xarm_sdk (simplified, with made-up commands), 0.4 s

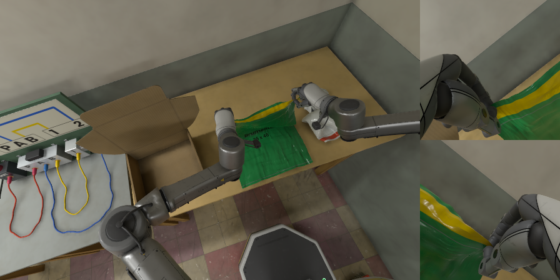R 715 -209 1005, 42 6 -91, 90 12 42, 0, tips 19 49 121, 19 61 124, 7 48 68, -11 46 60. L 715 92 1029, 41 -6 -91, -90 13 -42, 0, tips 20 -50 122, 19 -60 124, 7 -49 67, -11 -46 60. Base. Camera 343 195 1693, 43 -2 -90, -30 -94 -12
right.set_servo_cartesian([714.9, -209.2, 1004.7, 155.0, 0.0, 97.8])
right.set_gripper_position(0)
right.move_thumb(19.5, 48.8, 121.1)
right.move_index(19.0, 60.6, 124.0)
right.move_middle(7.4, 48.1, 68.0)
right.move_ring(-11.2, 46.3, 59.9)
left.set_servo_cartesian([715.0, 92.1, 1028.9, -155.3, 0.2, -98.5])
left.set_gripper_position(0)
left.move_thumb(19.5, -49.6, 122.0)
left.move_index(19.0, -59.9, 124.1)
left.move_middle(7.1, -49.1, 67.4)
left.move_ring(-11.5, -46.5, 60.1)
base.move(0.0, 0.0, 0.0)

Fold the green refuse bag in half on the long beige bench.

right.set_servo_cartesian([737.5, -209.6, 942.6, 146.1, -0.2, 97.9])
right.set_gripper_position(2)
right.move_thumb(23.3, 76.6, 104.1)
right.move_index(26.0, 30.9, 102.3)
right.move_middle(7.4, 47.9, 68.3)
right.move_ring(-11.1, 46.1, 60.2)
left.set_servo_cartesian([738.2, 92.9, 967.8, -146.1, -0.1, -98.3])
left.move_thumb(23.5, -79.6, 103.0)
left.move_index(26.2, -31.1, 102.2)
left.move_middle(7.1, -49.1, 67.5)
left.move_ring(-11.5, -46.5, 60.2)
